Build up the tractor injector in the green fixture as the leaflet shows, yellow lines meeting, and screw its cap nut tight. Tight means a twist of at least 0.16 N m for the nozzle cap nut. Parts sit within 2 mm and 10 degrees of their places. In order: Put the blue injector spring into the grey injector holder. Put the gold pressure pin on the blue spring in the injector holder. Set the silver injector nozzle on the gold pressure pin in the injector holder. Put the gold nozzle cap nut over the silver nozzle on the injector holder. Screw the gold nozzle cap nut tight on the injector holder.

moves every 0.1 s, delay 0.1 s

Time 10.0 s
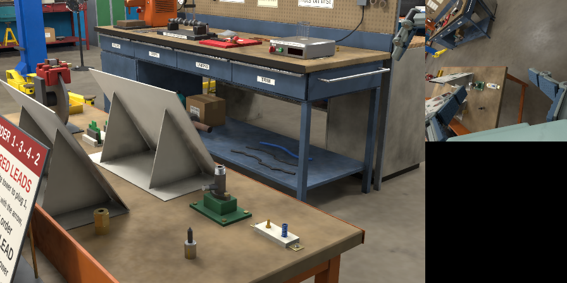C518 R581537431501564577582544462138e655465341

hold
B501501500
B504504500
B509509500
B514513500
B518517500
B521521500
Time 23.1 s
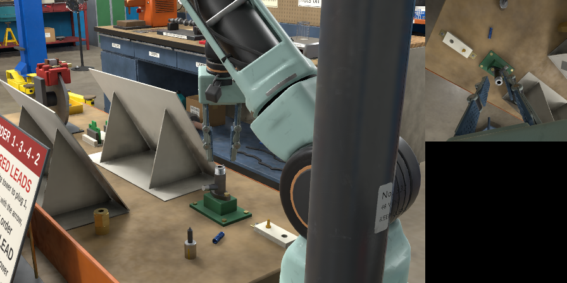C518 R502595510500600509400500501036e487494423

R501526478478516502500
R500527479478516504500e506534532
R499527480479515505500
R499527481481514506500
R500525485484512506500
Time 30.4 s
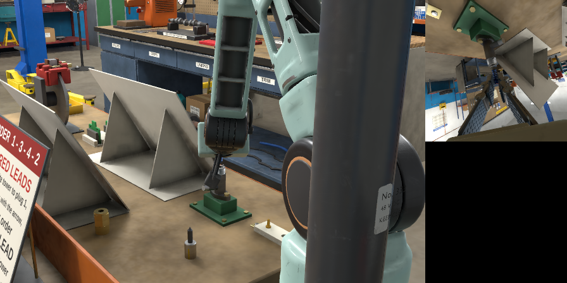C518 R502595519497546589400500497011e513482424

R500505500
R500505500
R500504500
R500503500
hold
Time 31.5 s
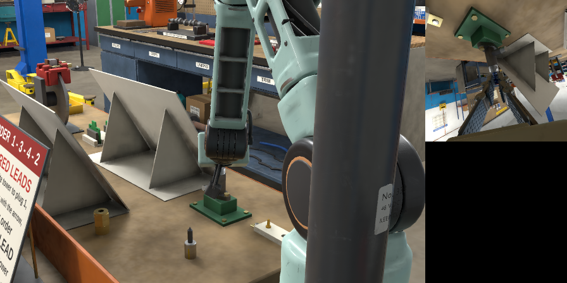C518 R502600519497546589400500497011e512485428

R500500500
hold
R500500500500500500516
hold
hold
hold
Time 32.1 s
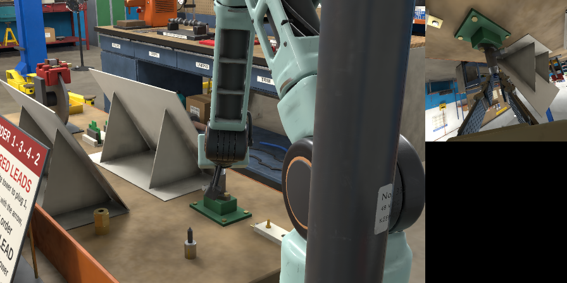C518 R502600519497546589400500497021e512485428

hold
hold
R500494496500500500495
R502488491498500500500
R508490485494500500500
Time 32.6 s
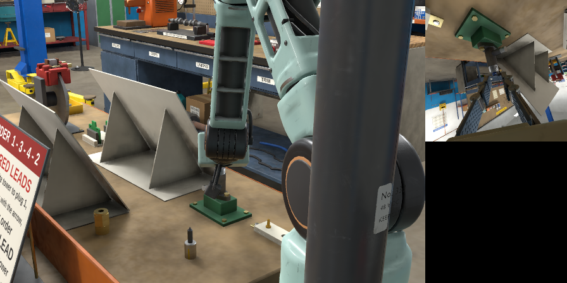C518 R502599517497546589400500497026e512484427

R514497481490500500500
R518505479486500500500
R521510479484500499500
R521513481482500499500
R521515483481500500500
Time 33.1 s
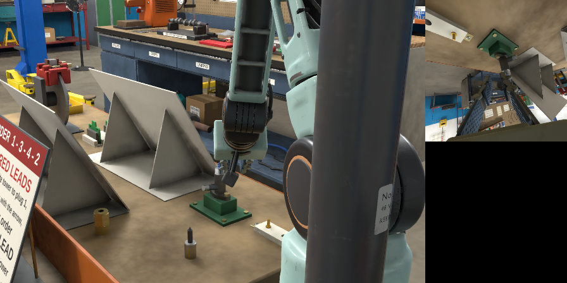C518 R511600507498565576400500497022e519475417

R520516484482499500500
R520517485482499500500
R518518486483500499500
R518518487484500499500
R515517489487500500500
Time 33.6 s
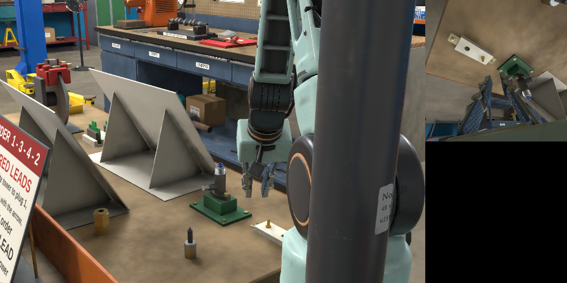C518 R521609499498587550400500496022e526474416

R514516491489500500500
R509514494492500500500
R506510497495500500500
R503505498
R501502499
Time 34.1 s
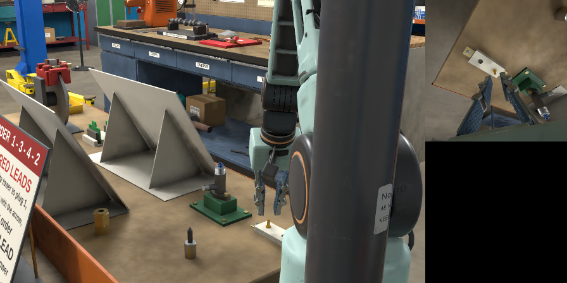C518 R527616495498593536400500496022e530477422

hold
hold
hold
R500505502
R500510504
R500513505
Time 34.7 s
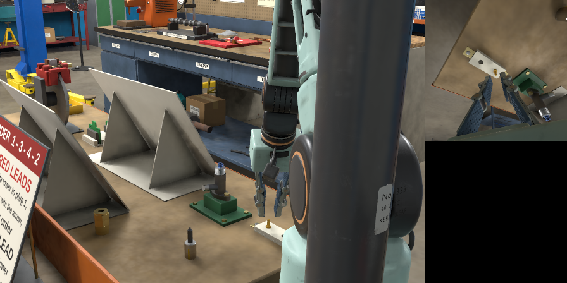C518 R527618496498593536400500496022e530479424

R500513506
R500511505
R500508503
hold
hold
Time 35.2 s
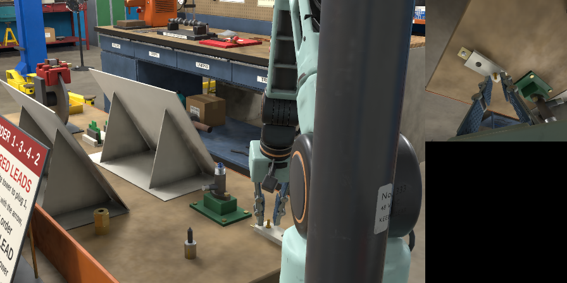C518 R527624498498593536400500496022e530482428

hold
R500500500500500500478
hold
hold
hold
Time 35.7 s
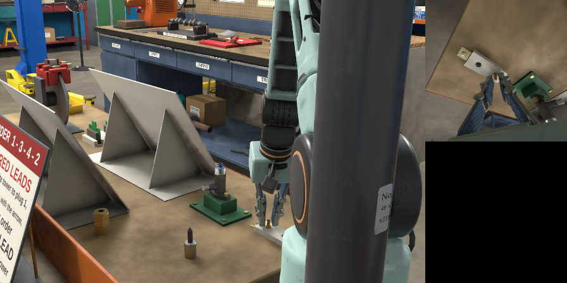C518 R527624498498593536400500496006e530482428

hold
hold
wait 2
R500492500
R500483500
R499477501500499500500
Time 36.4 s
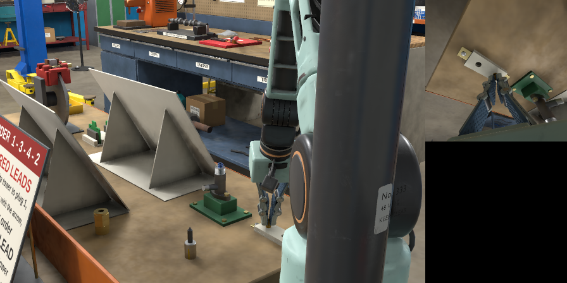C518 R527621498498593536400500496005e530480426

R496475504
R489470512500498500500
R481464519500496499500
R476463525500495499500
R471465529500494500500
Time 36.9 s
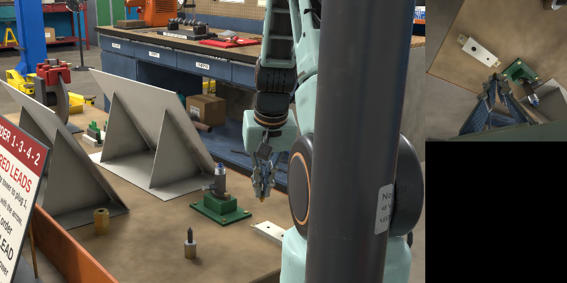C518 R521604504497593536400500491005e525475418

R470469531500494500500
R470475531500495500500
R473484527500496501500
R478492523501496501500
R485500515
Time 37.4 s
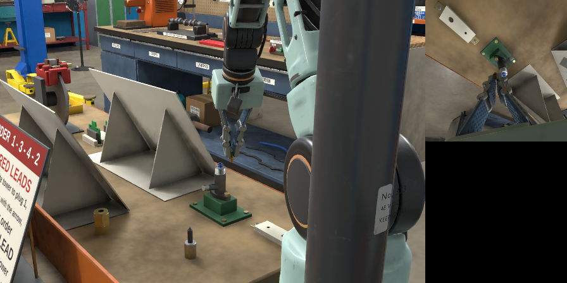C518 R506591519494594534402500482005e520479422

R491505509501499500500
R496505504
R499502501
hold
hold
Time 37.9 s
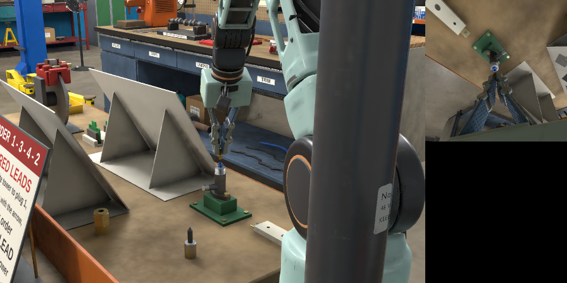C518 R502592523493593535402500480005e519481424

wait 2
R500501500
R500503500
R500505500
R500505500
R500505500
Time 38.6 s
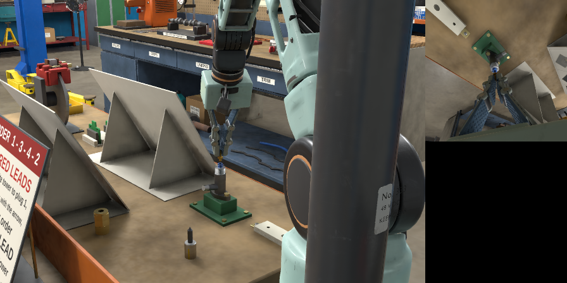C518 R502594523493593535402500480005e519481425

R500506500
R500507500
R500505500
hold
hold
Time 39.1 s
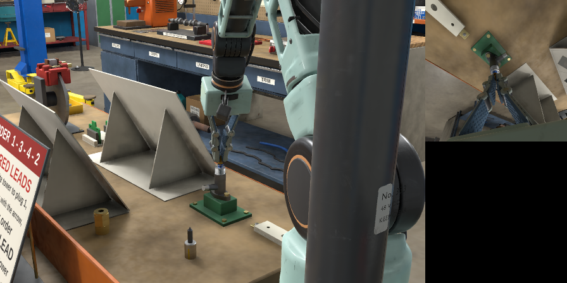C518 R502597523493593535402500480005e519482426

hold
R500500500500500500516
hold
hold
hold
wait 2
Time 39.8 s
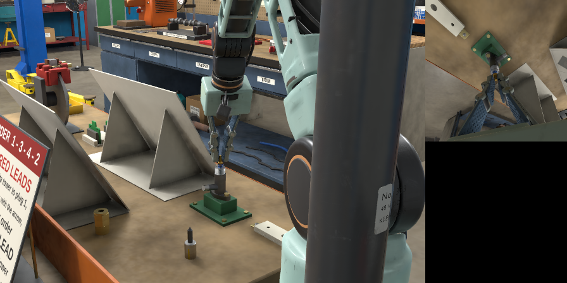C518 R502597523493593535402500480021e519482426

hold
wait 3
R500492498500501500522
R500485495500502500500
R496483487500506500500
R492487477499511500500
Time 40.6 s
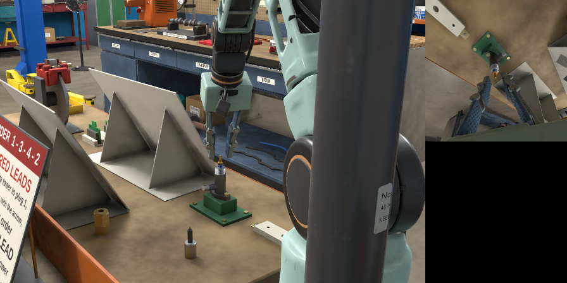C518 R502592521494593536401500483040e517479422

R487494468499517500500
R484502462499522500500
R482509460498525500500
R483512462498526499500
R485513465498526499500
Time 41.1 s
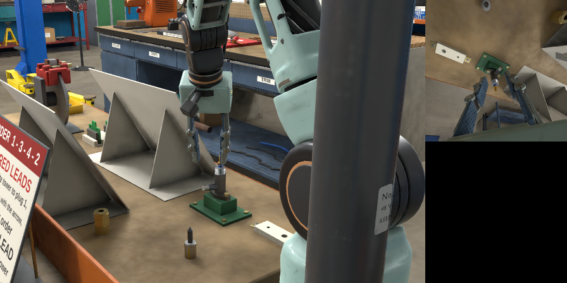C518 R495592504504594534401499515044e507475410

R485514465499526500500
R486517465499525500500
R485519466498525501500
R486521467498524501500
R487521469499521500500
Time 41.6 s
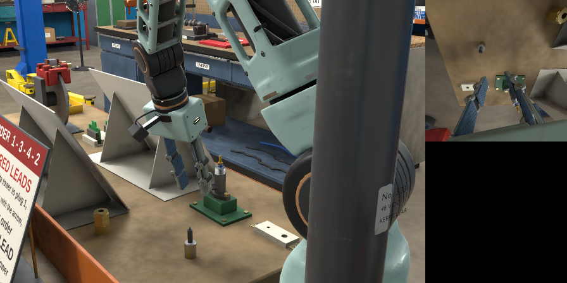C518 R487600485519595526420500560044e491478401

R490520474499516500500
R493518481499512501500
R496514488500508501500
R498510493500504500500
R499505496499502500500
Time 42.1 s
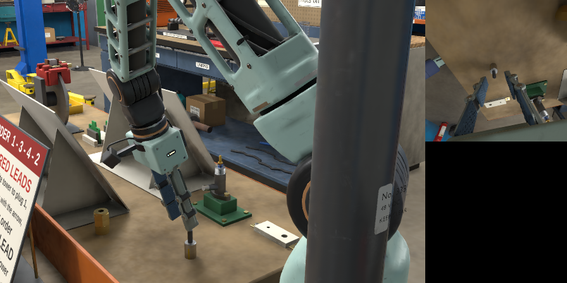C518 R483610472525595519440500580044e481483398

hold
hold
R500500500
hold
hold
R502508501
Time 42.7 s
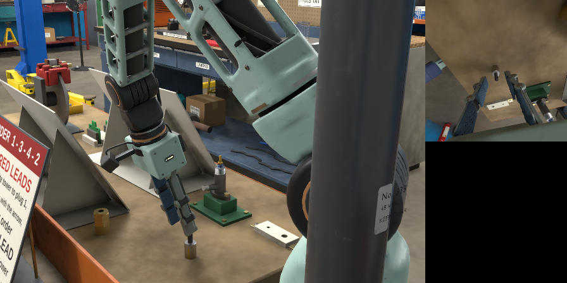C518 R482612471525595518441500581044e481483398

R504517502
R506525503
R507527504
R507525504
R506520504
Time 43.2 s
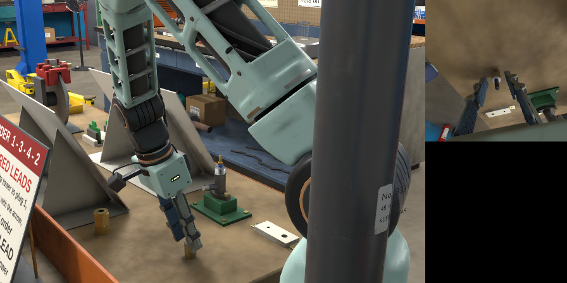C518 R485624473525595517442501581044e477490405

R503513502
R501508501
hold
hold
hold
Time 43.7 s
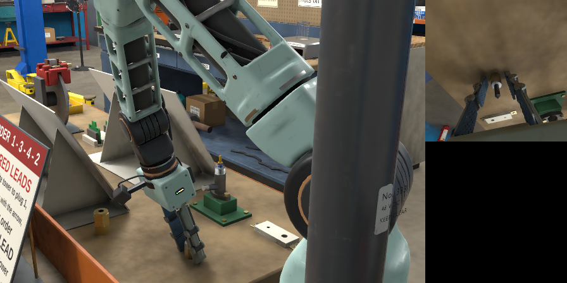C518 R486628473525595518441500581044e476492407

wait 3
R500500500
hold
R500500500500500500460
R500500500500500500460
R500500500500500500460
R500500500500500500466
hold
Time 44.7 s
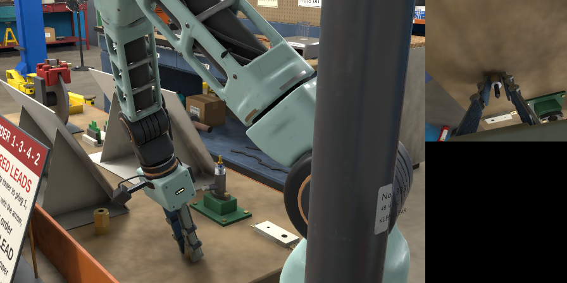C518 R486628473525595518441500581023e476492407

hold
hold
hold
R500492501500496500500
R501484502500492500500
R503477507500486500500
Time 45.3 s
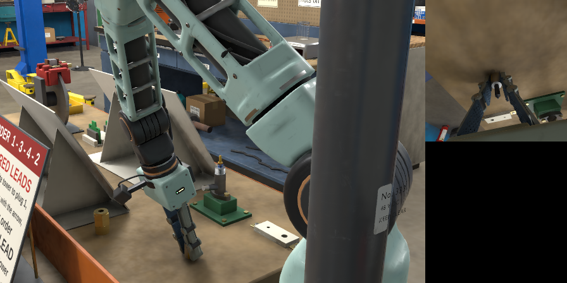C518 R486626474524595519438500579022e478489406

R504475512500480500500
R505475515500475500500
R505477516500473500500
R505479517500473500500
R505482517500473500500
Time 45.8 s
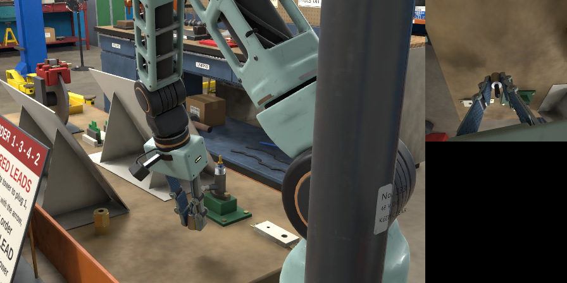C518 R489613481514595527411500546022e493479406

R506483517500473500500
R506483517500473500500
R505484517500473500500
R505485517500472500500
R506486517500472500500
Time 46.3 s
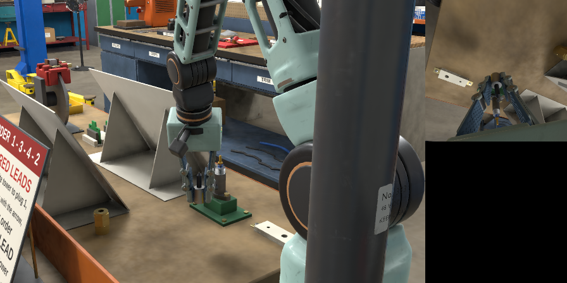C518 R491604489501595531400500501022e508474410

R506485518500473501500
R505486517500473501500
R505487517500472500500
R506488518500472500500
R506488519500472500500
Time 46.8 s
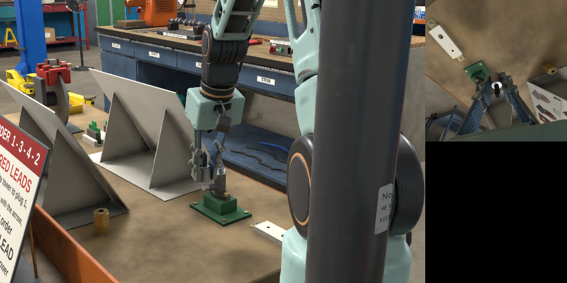C518 R494597499485595527413501451022e526474416

R507489519500473500500
R507488519500473500500
R507489521500472501500
R508490522500473501500
R509492524500474500500
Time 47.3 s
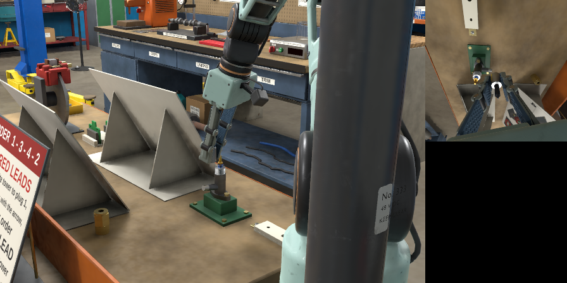C518 R498590510474595515450500414022e539480426

R508494524501476500500
R506500522501480500500
R507504518501484500500
R504507512500488500500
R503507507500493500500
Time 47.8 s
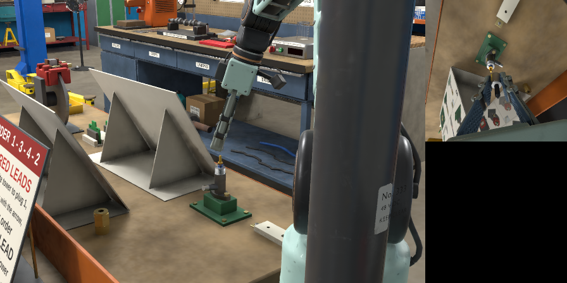C518 R502589522470595503492500400022e545496440

R501504503501497500500
R500501500
hold
hold
hold
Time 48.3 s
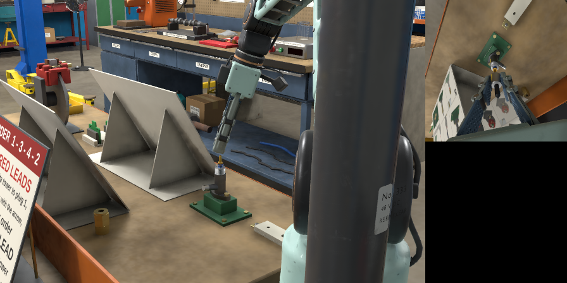C518 R502591524470595502496501400022e545497441

R500502500
R500505500500501500500
R500509500
R500510500
R500509500
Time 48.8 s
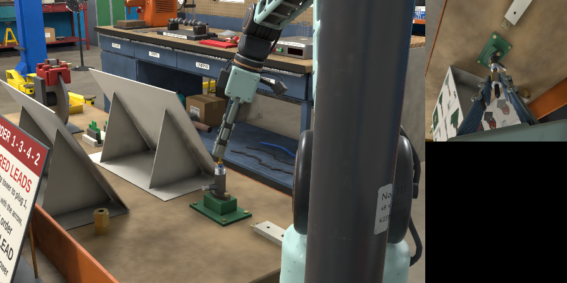C518 R502594524470595502495501400022e545498442

R500506500
R500504499
R501504499
R501504500
R500503500
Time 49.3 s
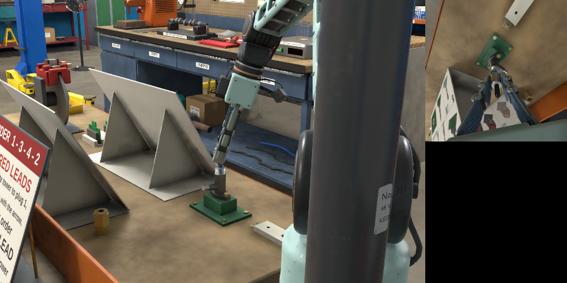C518 R502597523470595502495501400022e546499443

R500502500
hold
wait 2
R500501500
R499502500
R499503500
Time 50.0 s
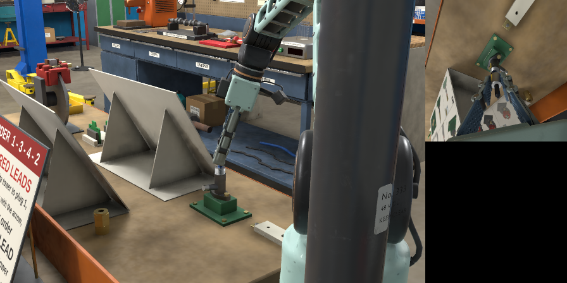C518 R502598523470595502495501400022e546499443

R500503500
R501503500
R500504500
hold
hold
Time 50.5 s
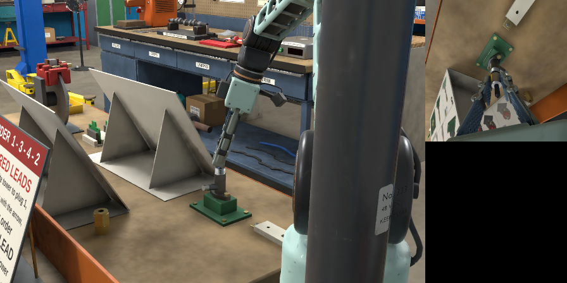C518 R502599523469595503495501400022e546499443

hold
R501501500
R501499500
R500497500499501499500
R500497500500502499500
hold
R500501500
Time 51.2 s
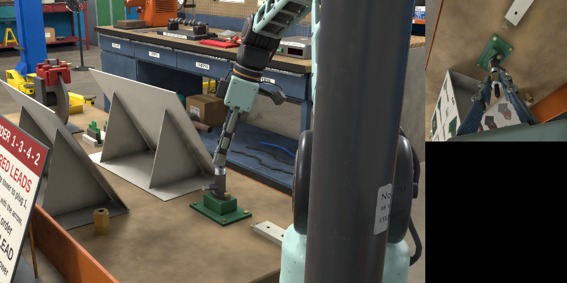C518 R502598523471596503494501400022e545499443

hold
hold
hold
R499500499
R499502499
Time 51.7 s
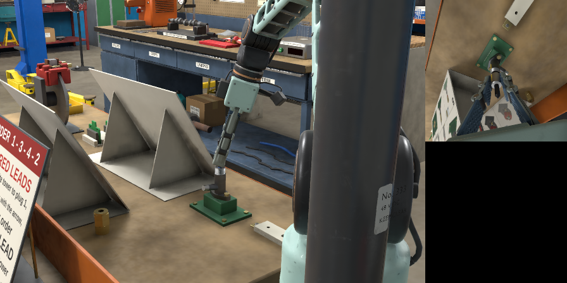C518 R502598523471596503494501400022e545499443

hold
R500502500
hold
hold
hold
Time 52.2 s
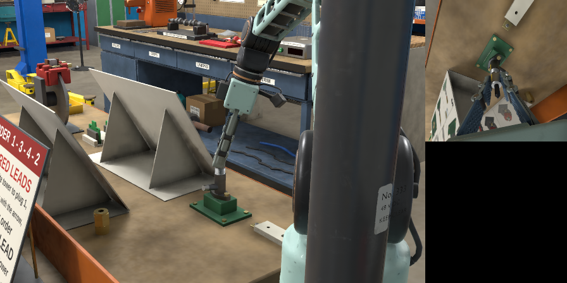C518 R502599523471596503494501400022e545499443

R500501500
hold
hold
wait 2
R499501500500500500522
hold
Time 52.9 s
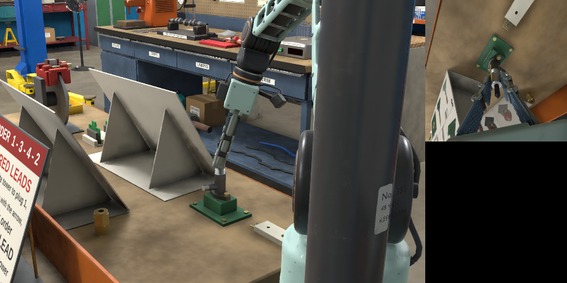C518 R502600523471596503494501400026e545499443

hold
hold
hold
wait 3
R502491499
R503480499500499499511
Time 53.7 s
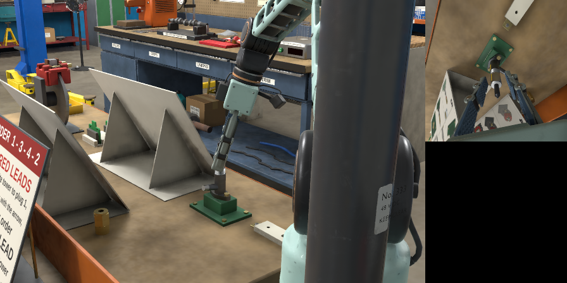C518 R502600523471596503494501400045e545499443

R501468498500492498500
R497462497500484498500
R487465493499479497500
R476472489500476496500
R467482488500474496500
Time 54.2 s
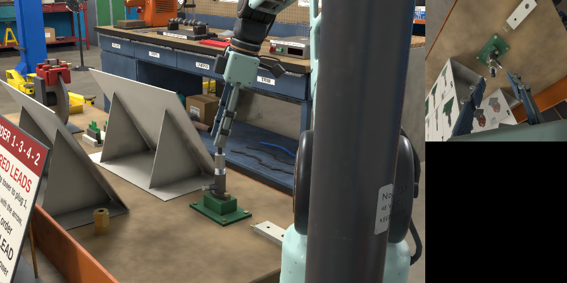C518 R499582521475597496519501402056e541496441

R465492487501473496500
R465501488501473497500
R466505489501474497500
R468508489502474497500
R469510489502474497500
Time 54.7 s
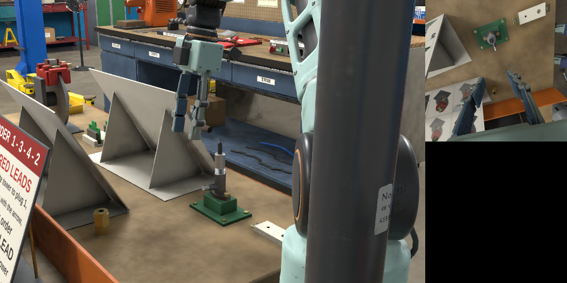C518 R482579514485598489561500420056e531499444

R470512490503473498500
R471514491503473498500
R472515491503474498500
R472516491504474499500
R472519491504474499500
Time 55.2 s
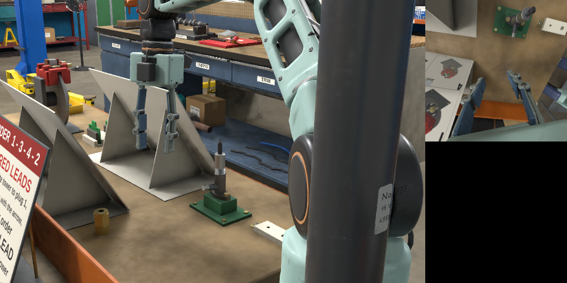C518 R466586509495599489592500460056e519503446

R472520491504474499500
R472523491504474500500
R472525491503474500500
R473526491503475501500
R474527492503477501500
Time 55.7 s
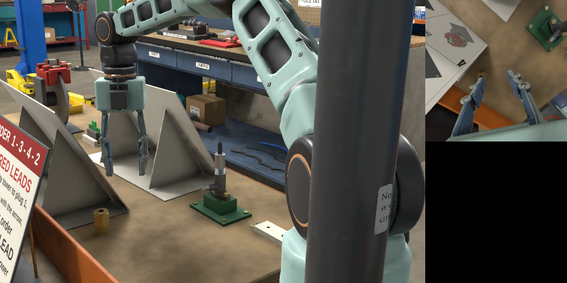C518 R451598503501600495599499510056e510508446

R478525493503481501500
R482522494503485501500
R488517495502490501500
R493511497501494501500
R496506499
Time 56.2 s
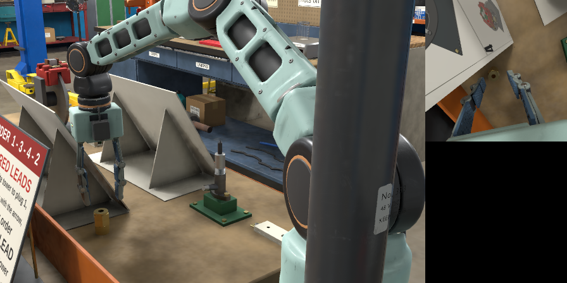C518 R439612499501600500590499543056e504514447

hold
hold
hold
hold
R500506499500502500500
R500513498500503500500
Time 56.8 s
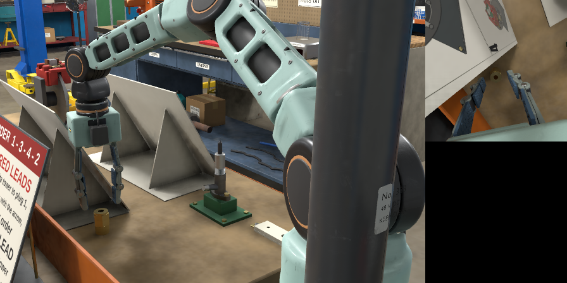C518 R439613499500600500590500544056e504515447

R500518498500503500500
R500518499
R500514500500501501500
R500510500
hold
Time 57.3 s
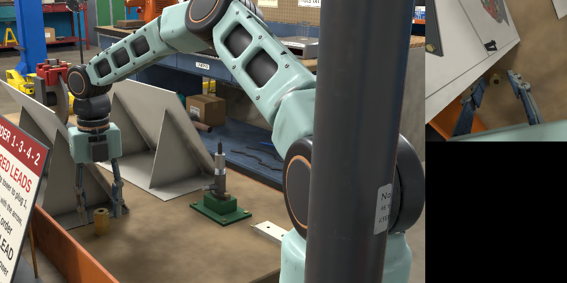C518 R439622499500600500592500540056e503518449

hold
hold
R500500500500500500460
R500500500500500500460
R500500500500500500460
R500500500500500500460
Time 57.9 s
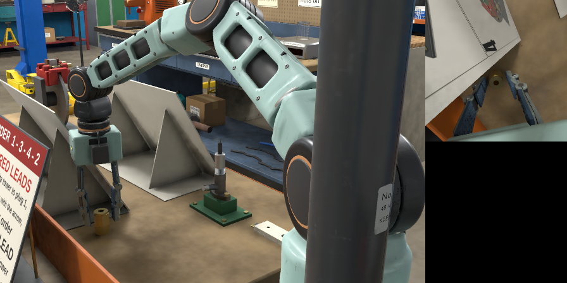C518 R438622498499600500592500540036e503518449

R500500500500500500470
hold
hold
hold
R501492500e503498501
R503481501
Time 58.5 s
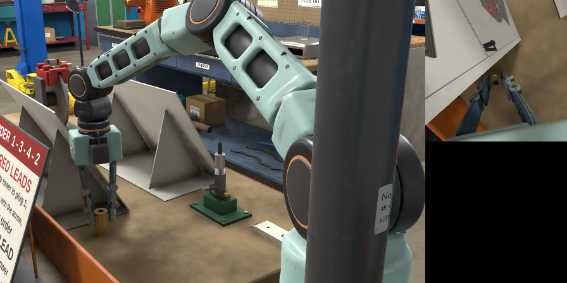C518 R439622498500600500592500540030e504518449

R510470504500501500500
R518463506
R526460510500502500500
R531460512
R534463512499502500500
